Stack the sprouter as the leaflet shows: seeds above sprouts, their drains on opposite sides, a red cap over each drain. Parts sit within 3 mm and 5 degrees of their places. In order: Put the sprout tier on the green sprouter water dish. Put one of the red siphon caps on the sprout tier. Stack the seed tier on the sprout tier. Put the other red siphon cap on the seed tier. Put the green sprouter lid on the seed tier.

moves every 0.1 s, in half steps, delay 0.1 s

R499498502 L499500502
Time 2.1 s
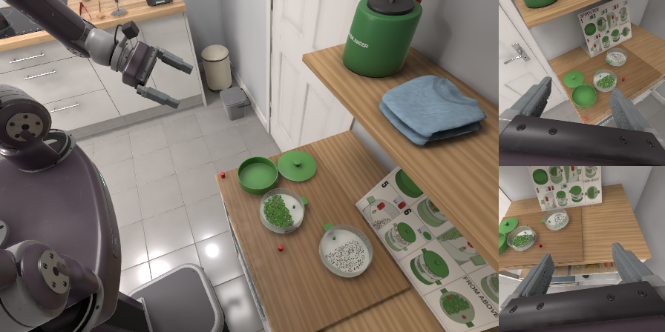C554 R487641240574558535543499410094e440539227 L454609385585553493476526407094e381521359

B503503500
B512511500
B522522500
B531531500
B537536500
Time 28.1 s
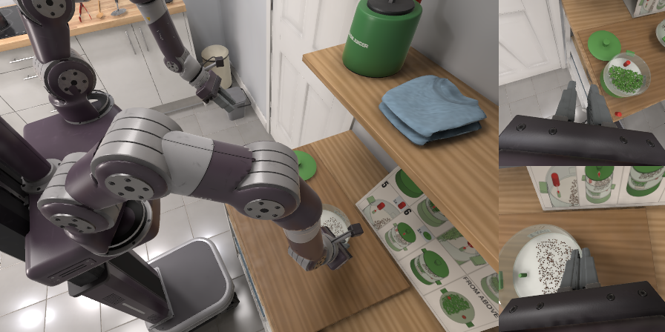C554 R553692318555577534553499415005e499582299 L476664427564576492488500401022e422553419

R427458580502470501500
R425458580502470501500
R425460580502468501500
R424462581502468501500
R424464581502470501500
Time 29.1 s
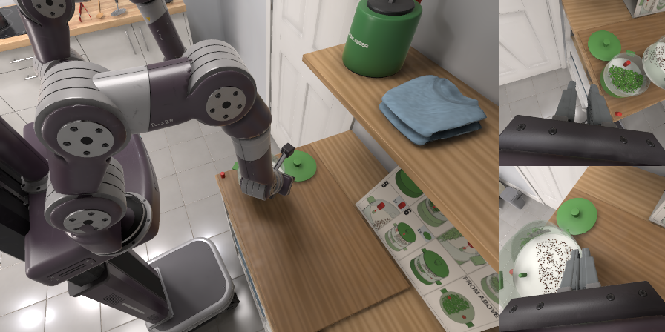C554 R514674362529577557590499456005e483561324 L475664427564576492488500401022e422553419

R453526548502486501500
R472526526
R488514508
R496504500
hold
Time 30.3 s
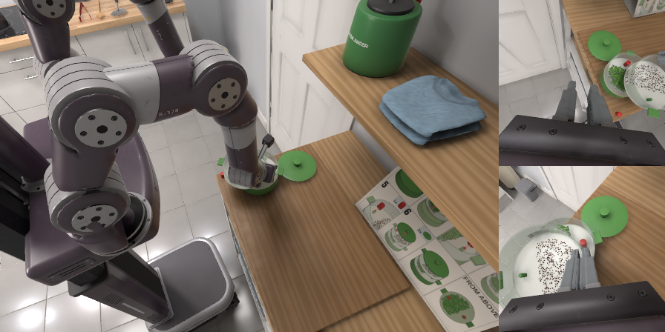C554 R503680374523577560594500465005e480567333 L475664427564576492488500401022e422553419

hold
hold
R511500511
R526500526e500504504 Le507498505
R539502537
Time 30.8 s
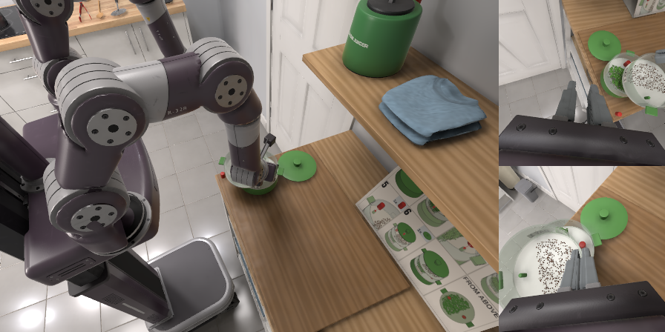C554 R505680376523577560594500465005e483567335 L475663427564576492488500401022e422553419

R543504539
R530510527
R513514512
R502516501
R499512497
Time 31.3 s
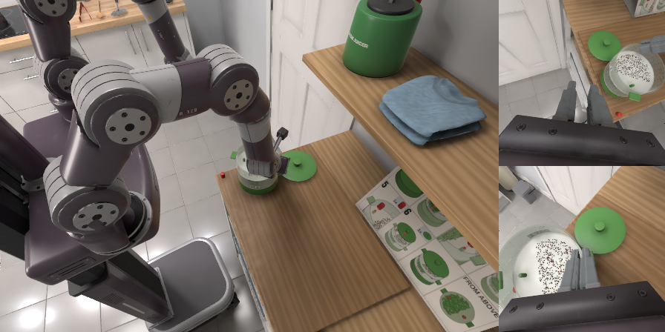C554 R513684383523577560594500465005e484572338 L476664427564576492488500401022e423552420

R497506497
hold
hold
R498500499502500501514
hold
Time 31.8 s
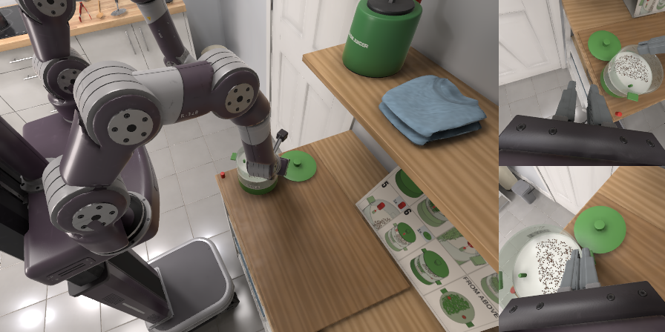C554 R513685383523577560594500465005e485573338 L475664427564576492488500401022e423552420

R498500499500500500500
hold
R499494497 L497500497500502500513
R499478497 L493510486501504503500
R497462497 L488522471502504505500
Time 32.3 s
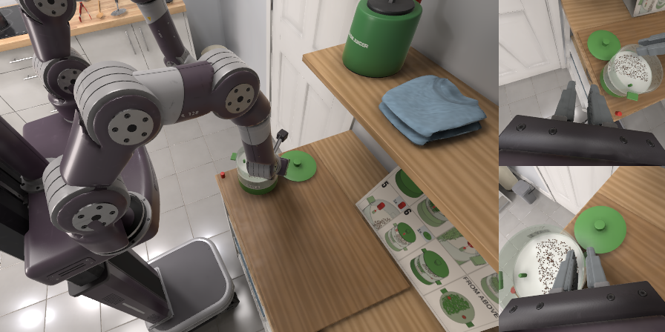C554 R513684383523577560594500465019e485573338 L475664427564577491487500401035e423552420

R499446487 L481538451503508510500
R501436470500502500500 L472552435504512512500
R504440443500506500500 L469560427504514512500
R505448418502508501500 L469562423503514514500
R507460408502508501500 L469564423503514514500
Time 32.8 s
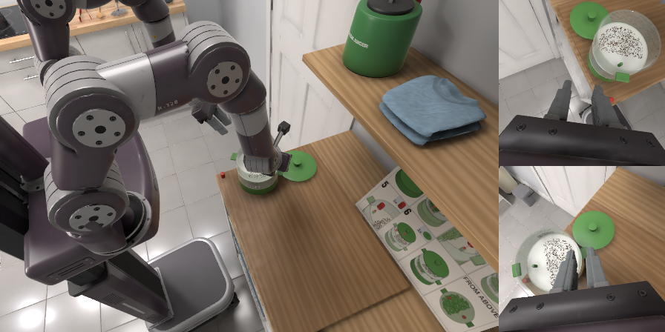C554 R514669374525576559592500462019e482560332 L469678412554583488477501403035e427559415

R506472410499506502500 L468564424503514514500
R504482431499506502500 L470560430503512514500
R503488456 L472554435504512512500
R499494480 L478538452503510510500
L484524470
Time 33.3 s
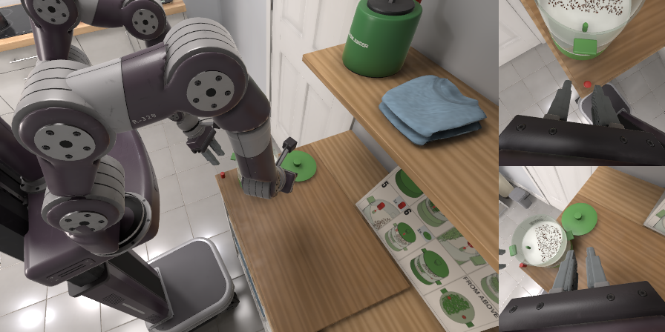C554 R515663355527576559590501457019e482552317 L461695392541590485465500406035e435572403

L491510485499502502500
hold
hold
hold
L498500499
hold
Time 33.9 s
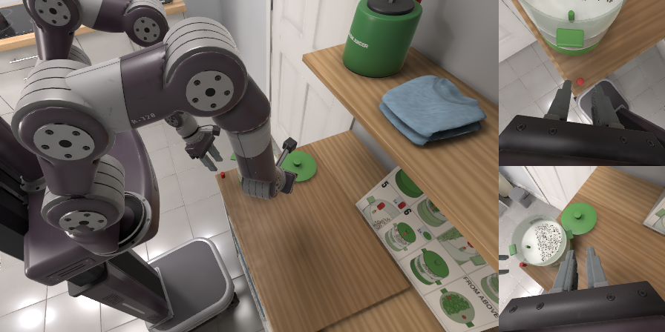C554 R515663355527577558590500457019e482552317 L459697390539591484464500407035e437575400

R498498499 L503506499
L515520495
L522534494
L522542494e525542493
Re505500504 L517540494
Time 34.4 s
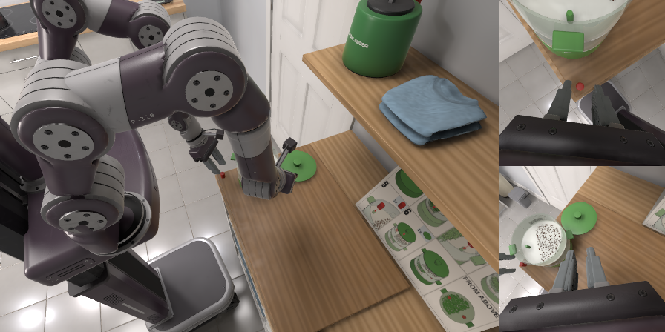C554 R515663355527577558590500457019e482552317 L462702389539591484464500407035e439580399

L510534496
L505522498
hold
R496498499 L498498499
hold
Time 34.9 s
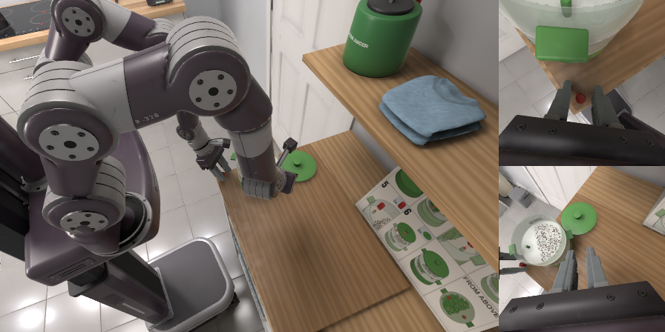C554 R515663355527577558590500457019e483552317 L466710388539591484464500407035e442588398

L498498499500500500466
hold
hold
hold
L497490501
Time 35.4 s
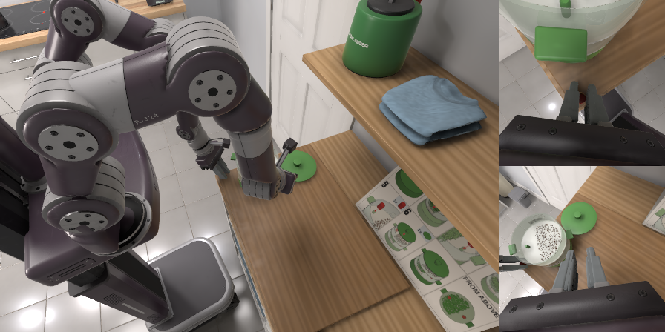C554 R515663355527577558590501457019e483552317 L465710388539591484464500407015e442587398

L497474501
L498452499
L500428500
L504412500500498500500
L509404499
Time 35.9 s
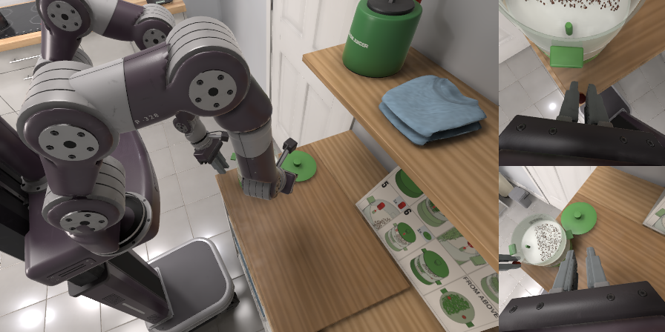C554 R515663355527577558590501457019e483552317 L466699388540591485464500407015e440577397

L516406502500496500500
L531416504500492500500
L543436505499490502500
L553466507499488502500
L553490508500488500500
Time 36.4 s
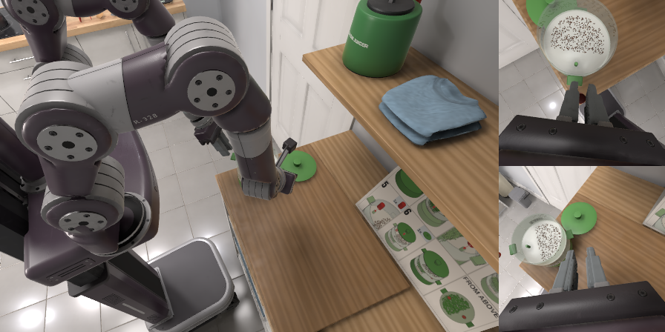C554 R515663355527576558590500457019e483552317 L473676389540591487470500405015e435556394

L539504505501490498500
L523504503501494498500
hold
L497498501
hold
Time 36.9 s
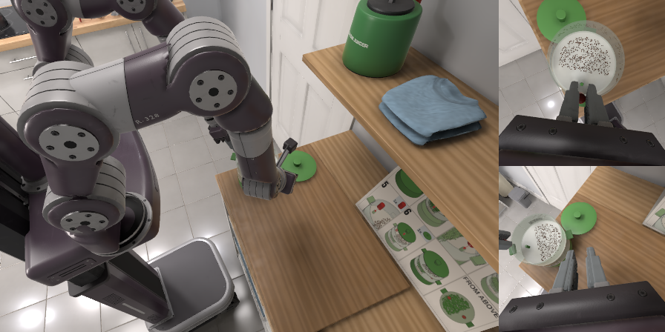C554 R515663355527577558590501457019e483552317 L482676390541591490477500403015e438557393

hold
L510508496
L520518493
L521522491
L518524492
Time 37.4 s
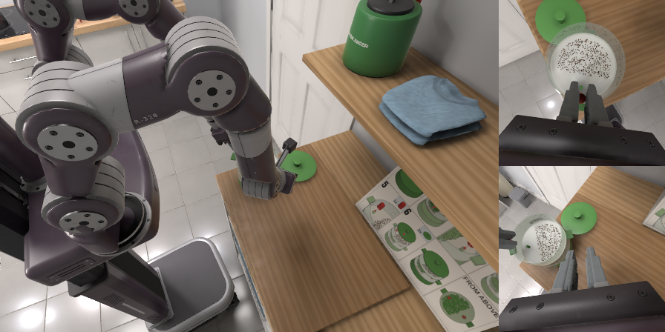C554 R515663355527577558590500457019e483552317 L484678389541591490477500403015e440559393

L510524496
L501522498
L496520500
L497516501
L497516501
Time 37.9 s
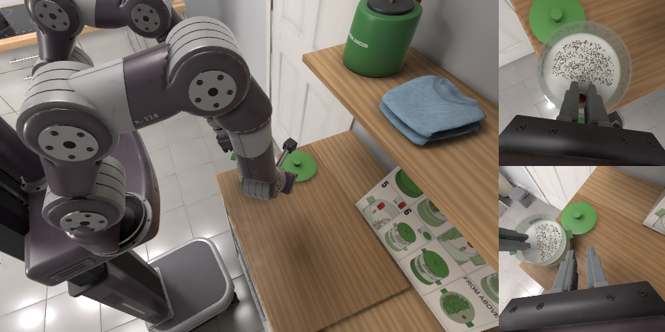C554 R515663355527577558590501457019e483552317 L487685388541591490477500403015e443566392

L498514499
L498506499
hold
hold
L497500501500498500510
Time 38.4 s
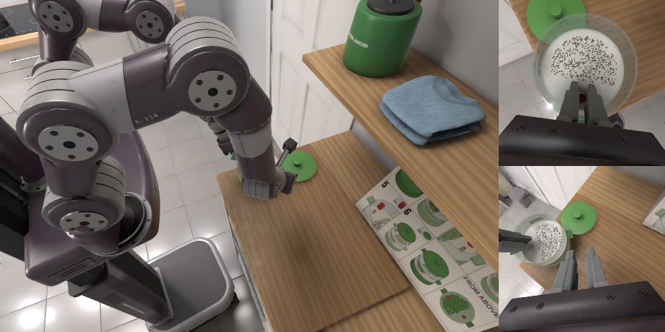C554 R515663355527577558590501457019e483552317 L487688388541591490477500403015e444569392

L497500501500498500506
hold
hold
hold
hold
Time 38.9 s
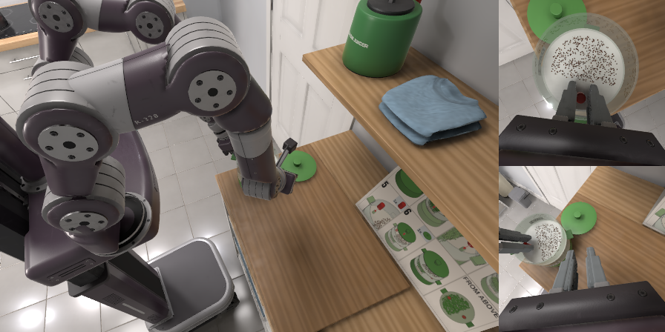C554 R515663355527577558590501457019e483552317 L487688388541591490478500403021e444569392

R499498504498500499534 L498496499
R504496517498496499500 L498482499
R513494538497490501500 L497464501
R523500561495484502500 L496448505
R532508580493480501500 L494440510499500497500
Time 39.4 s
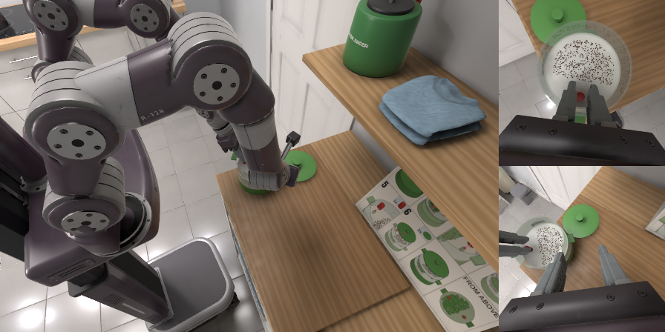C554 R518663361524578558593500462053e483552320 L487683388541591491478500403021e443565392

R534528587493480501500 L489442532499498493500
R533548584495482502500 L480448555497496490500
R529564572496486500500 L475460572496496488500
R525578562498490499500 L473470584498494484500
R519582549500494500500 L470476589498492484500
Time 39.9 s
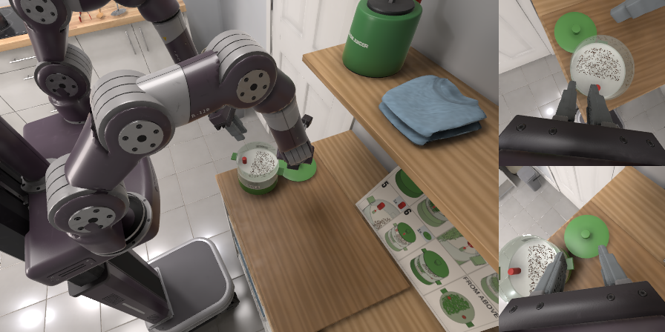C554 R527676383512582556598501478053e491564334 L483669401549586490480500402021e435553400

R515582536 L468478589498492484500
R510564523501500498500 L470480585498494484500
R506540513 L474484576499494487500
R503518503 L479488556500494489500
R499506497501500498500 L486490535499496493500
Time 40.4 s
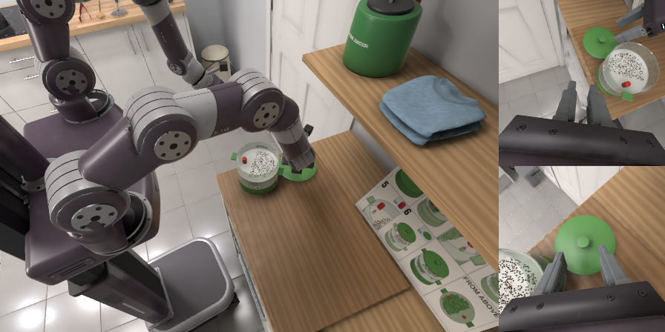C554 R531693391511582556598501480053e495585341 L477664424562578491486500401021e425552416

L493494517
R499498497 L499498504501500498500
hold
hold
hold
hold
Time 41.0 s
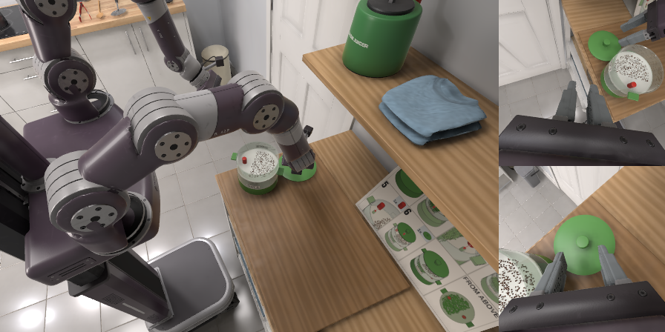C554 R531694391511582556598500480053e495585341 L476664428564576491487500401021e423553420

L497498497
L500498496
hold
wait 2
R501506509
R504516521
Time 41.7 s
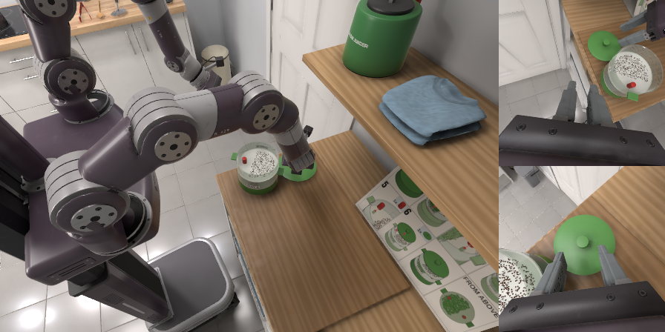C554 R531694391511582556598500480053e495586341 L476664427564576491487500401021e423552420

R506528533
R508536540
R505536535
R504532523
R501526513
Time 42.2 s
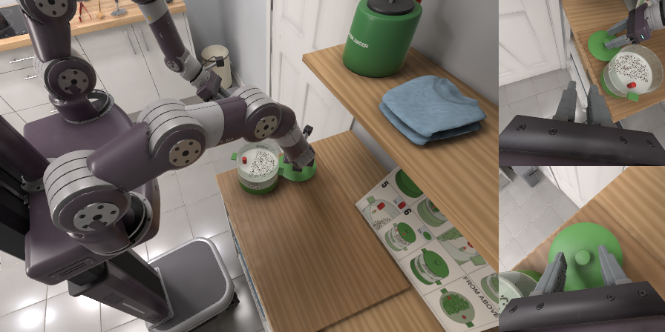C554 R533703400511582556598501481053e495596346 L476664428564576491487500401021e423552420

R500520506
R499510502
hold
hold
R499498497500500500460
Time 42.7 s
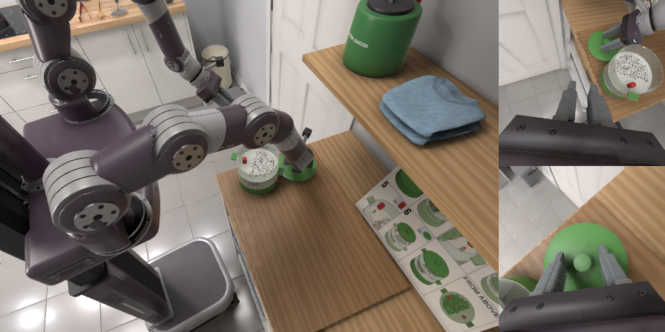C554 R533707402511582556598500480053e494602347 L476664427564576491487500401021e423552420

R499498497500500500460
R499498497500500500464
hold
R498496499
R498482499
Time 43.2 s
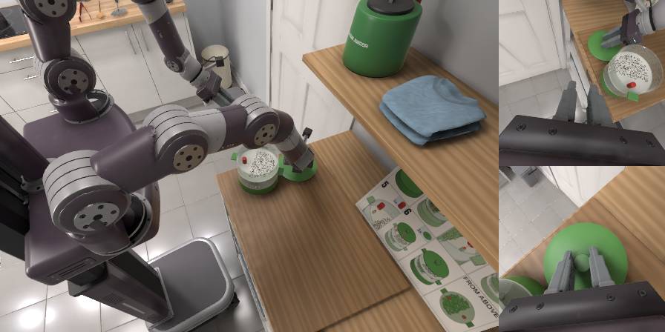C554 R534707402511582556598500480027e494603347 L476664427564576491487500401021e423552420

R499462497
R497434497
R496412499
R496404499
R494400498
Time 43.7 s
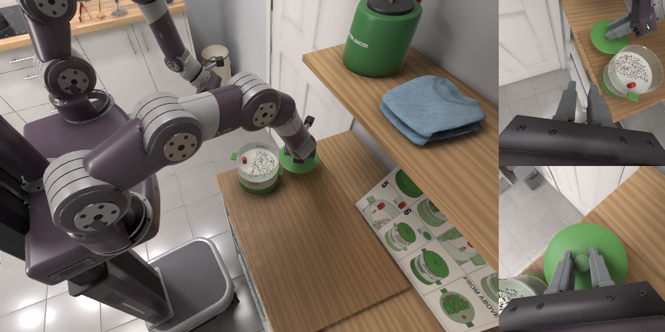C554 R534691402512582556598500480027e494590347 L476664427564576491487500401021e423552420

R486402492
R476406486
R457424474
R440444463
R424470454
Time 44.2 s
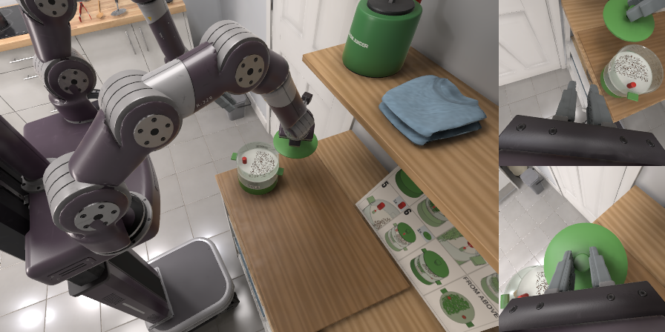C554 R527668398512582556598500480027e489565343 L476664428564576491487500401021e423552420

R413488448
R412500445e468472483
R413508448e473480487
R418516452e478492491
R427524456500500500500 Le507498505
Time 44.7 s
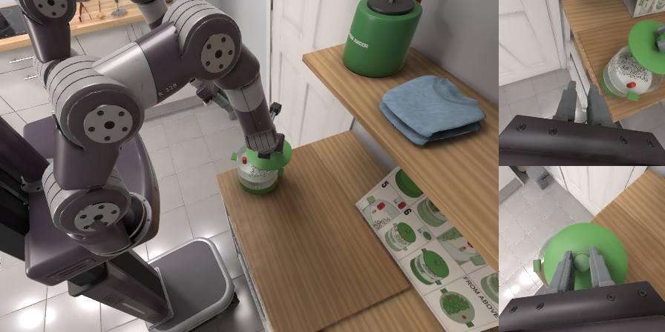C554 R504667384511582556598500480027e479555338 L476664427564576491487500401021e423553420

R450526469
R473524482
R487514490
hold
hold
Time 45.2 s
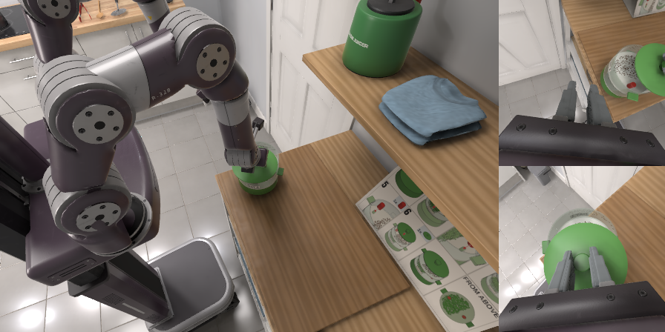C554 R495673379511582556598500480027e477557337 L476664428564576491487500401021e423552420

R500498515
R504500534
R505504545
R505506547
R502510531
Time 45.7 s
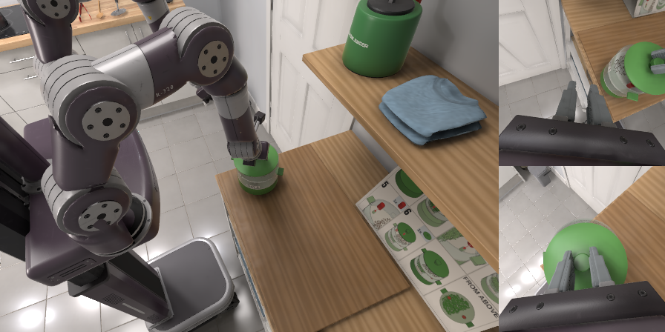C554 R496674387511582556598500480027e476559341 L476664427564576492487500401021e423552420

R501516509
R500516500
R499512497
hold
R499500497
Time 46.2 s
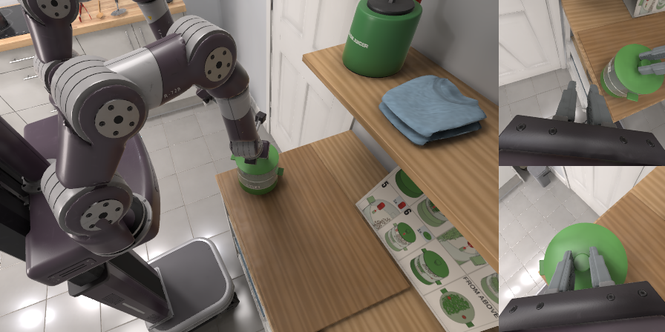C554 R497678390511582556598500480027e476563345 L476664427564576491487500401021e423552420

hold
hold
R499500497500500500521
hold
hold
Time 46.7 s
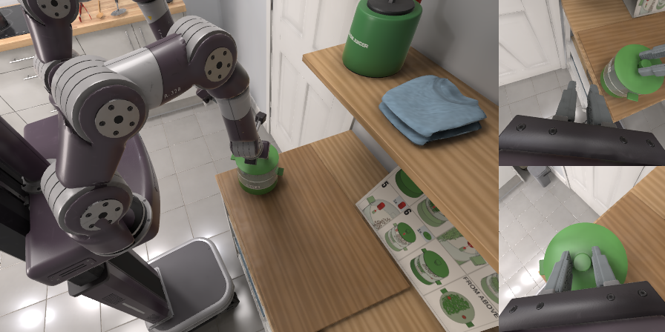C554 R497678390511582556598501480047e476563344 L476664428564576491487500401021e423552420

hold
R499494497
R497480492
R493464480500500500540
R485454457500500500540
R477454435500500500532
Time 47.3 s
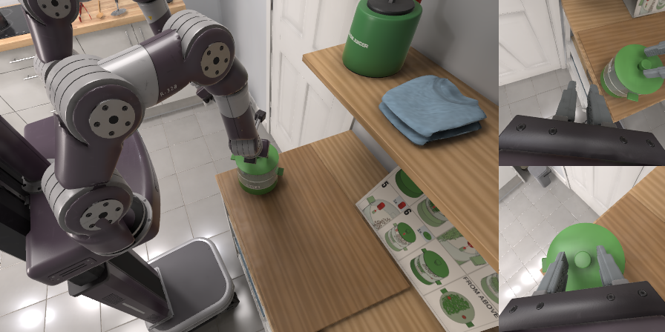C554 R496674388511582556598500480058e475560342 L476664428564576491487500401021e423552420

R470466414
R464480403
R462486403
R463488410
R473492433
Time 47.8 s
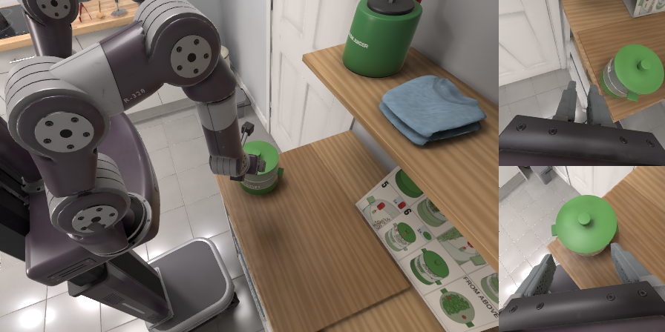C554 R488665365512582557598500480090e473549327 L476664427564576491487500401021e423552420

R481494456
R489496478
R495500491
hold
hold
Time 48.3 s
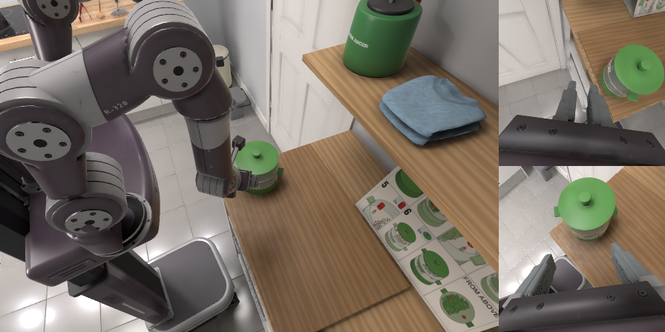C554 R484664354511582556598500480090e473548320 L476664427564576491487500401021e424552420

hold
hold
R498498499
hold
hold
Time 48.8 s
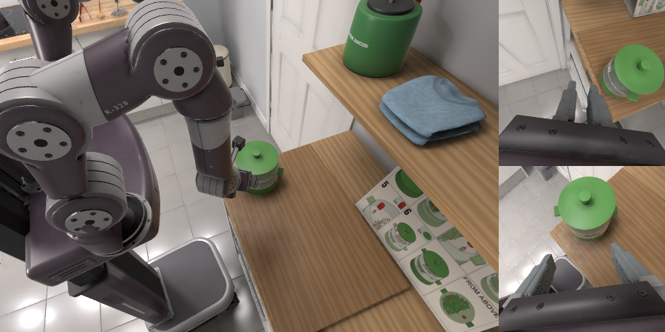C554 R484664354511582556598500480090e473548320 L476664427564576491487500401021e423552420

hold
hold
hold
hold
hold
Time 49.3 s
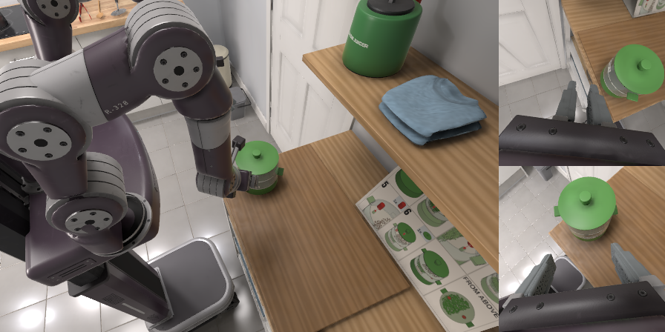C554 R484664355511582556598500480090e473548320 L476664427564576491487500401021e423552420

done
